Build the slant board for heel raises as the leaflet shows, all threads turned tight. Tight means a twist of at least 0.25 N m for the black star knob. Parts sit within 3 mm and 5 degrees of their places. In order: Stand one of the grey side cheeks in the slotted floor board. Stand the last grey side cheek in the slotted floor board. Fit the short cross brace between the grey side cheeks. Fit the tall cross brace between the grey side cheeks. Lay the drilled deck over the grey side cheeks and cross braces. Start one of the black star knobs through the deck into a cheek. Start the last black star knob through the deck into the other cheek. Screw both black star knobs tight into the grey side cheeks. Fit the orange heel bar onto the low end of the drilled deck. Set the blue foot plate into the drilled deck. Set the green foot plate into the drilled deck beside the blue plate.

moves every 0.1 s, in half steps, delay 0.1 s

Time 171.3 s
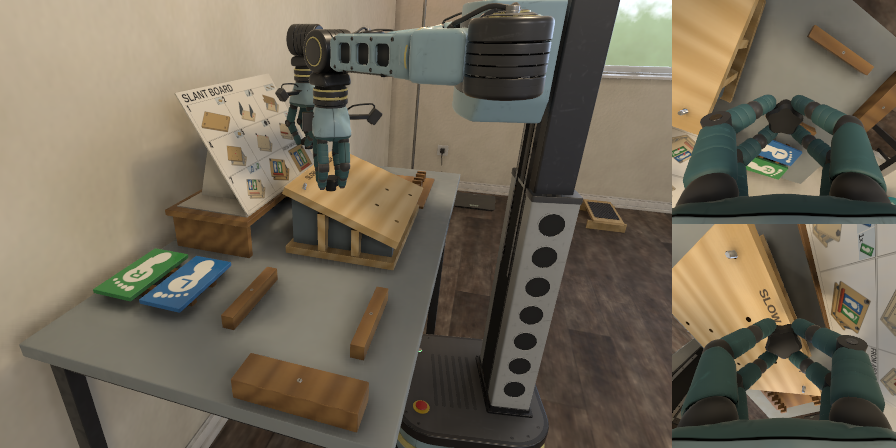C524 R481560509500600500423500564014t519485630i519515630m481512629r481485630e520513575 L497562442500600500518500402014t518515630i519485630m481486630r481515630e551506388

Rt498510496i502479490m502485493r502521490
Ri502479490m502485493r502521490
Ri502479490m502484493r502521490
Ri502479490m502484493r502521490
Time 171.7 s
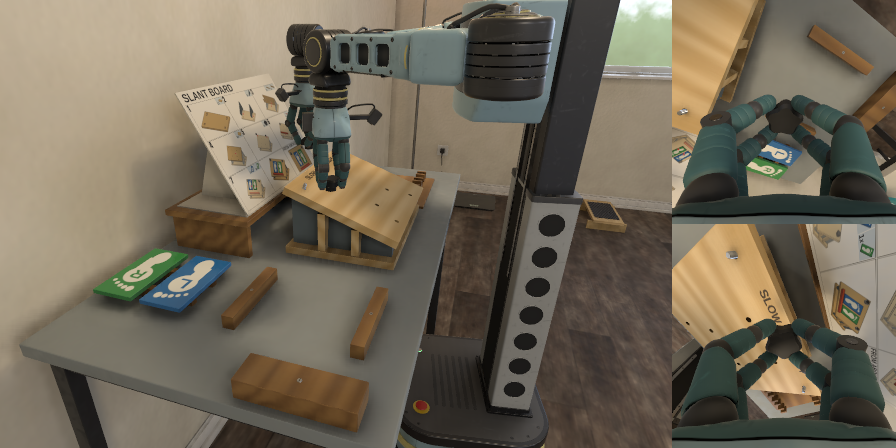C524 R481560509500600500423500564014t519485630i519515630m481512629r481485630e520513575 L497562442500600500518500402014t518515630i519485630m481486630r481515630e551506388

R507500508502492501500i502479490m502484493r502521490 L500498512501502503500
R520500529507470504500i502479490m502484492r502521490 L492500544501508510500
R536502554512444507500i502479490m502484492r502521490 L482502582503518520500
R552504579518418510500i502479490m502484492r502521490 L470504625503528531500
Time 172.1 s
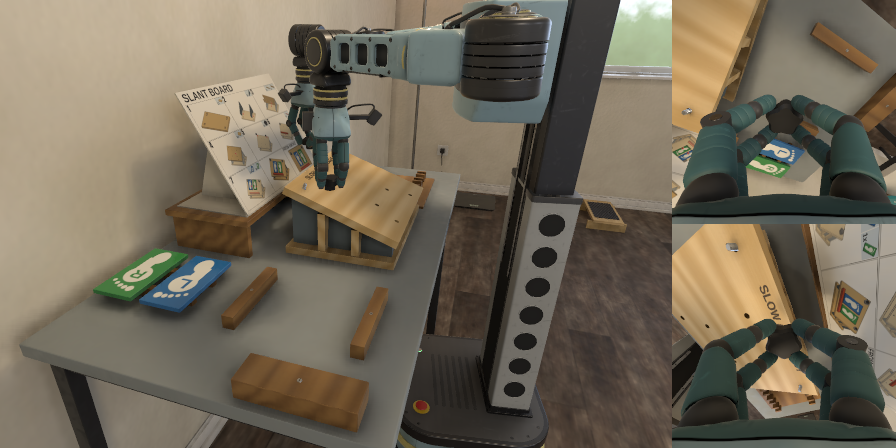C524 R482560511499600502418498558014t519485630i519515630m481513629r481485630e520513576 L496562445498600501516501401014t518515630i519485630m481486630r481515630e550506388

R564508595521400512500i502479490m502484493r502521490 L463504653506534540500t500493497i501515494m501513494r501485494
R569508602525390512500i502479490m502484493r502521490 L459506669506538542500t500491496i501518492m501516493r501482492
R573508604527386513500i502479490m502484493r502521490 L458512662507538541500t500489496i501520491m501518492r501480491e399520572
R573508604528386511500i502479490m502484492r502521490 L462534627507528533500t500489496i501521490m501519491r501478490e420520563
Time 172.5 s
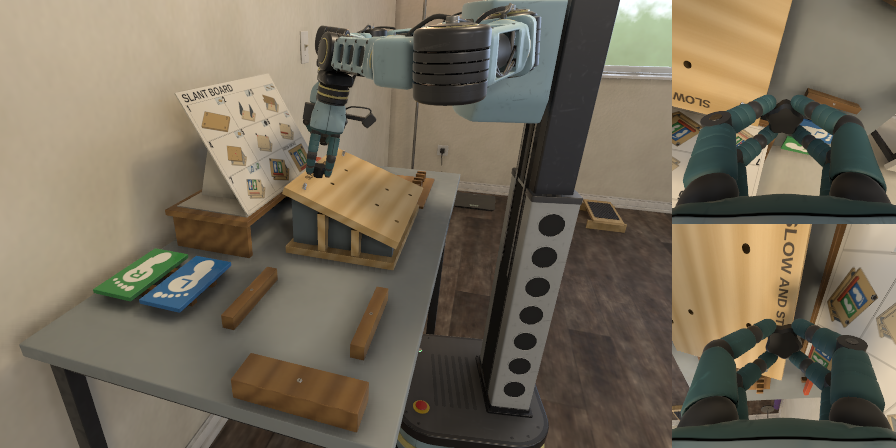C524 R491562526488599510401487508014t519485630i519515630m481513629r481485630e523512590 L489564468479598505498504400013t519514629i519485630m481486630r481515630e537508395

R574510607528386511500i502479490m502484492r502521490 L468546587506516522500i501521490m501519491r501478490e444524551
R574512607528386511500i502479490m502484492r502521490 L479540546504508514500i501521490m501518491r501478490e471518527
R566518600526394510500i502479490m502484493r502521490 Li501521490m501518491r501479490
R544536581521416507500i502479490m502484493r502521490
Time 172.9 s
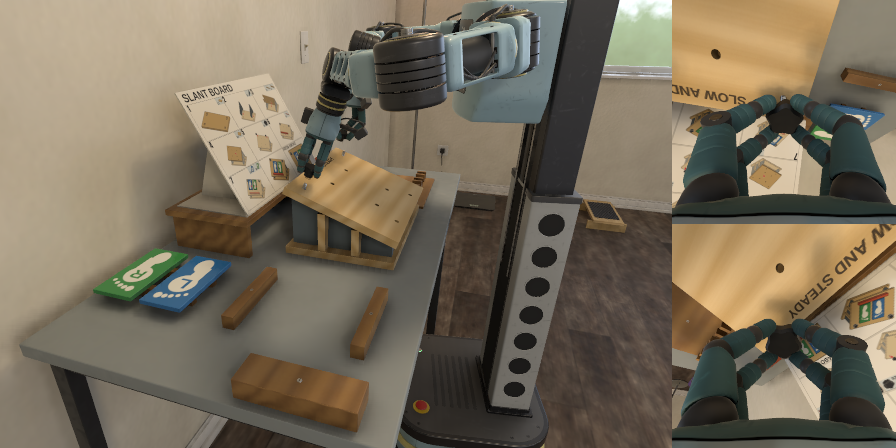C524 R502563542473596513417484447014t519485630i519515630m481512629r481485630e531509608 L484570482468594510487506401012t520514629i519485630m481487630r481515630e526511404

R524548556514442503500i502479490m502484493r502521490
R508542532i502479490m502484493r502521490 L502500501
Ri502479490m502484492r502521490
R502508505502496501500i502479490m502484492r502521490
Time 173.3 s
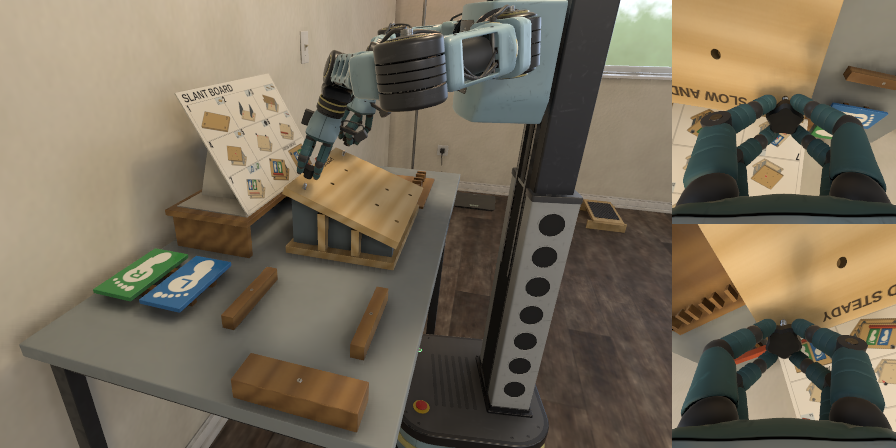C524 R505570551468594510438487423014t519485630i519515630m481513629r481485630e540510619 L484570482467594510487506401012t520514630i519485630m481487630r481515630e525512404

Ri502479490m502484492r502521490
Ri502479490m502484493r502521490
Ri502479490m502484493r502521490 Li501521490m501517492r501479490
Ri502479490m502484493r502521490
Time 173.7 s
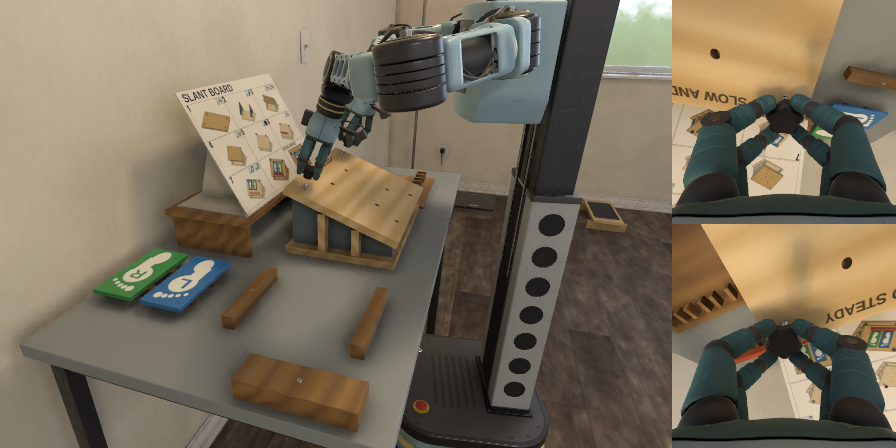C524 R506570551467594511439487422014t519485630i519515630m481512629r481485630e541510620 L484570482467594510487506401012t520514630i519485630m481487630r481515630e525512404

R500500500i502479490m502484493r502521490
R499500497i502479490m502484493r502521490 L501500498
Ri502479490m502484493r502521490 Lt498489495i501521490m501517492r501479490
Ri502479490m502484492r502521490 Li501521490m501517492r501479490
Ri502479490m502484492r502521490 Li501521490m501517492r501479491
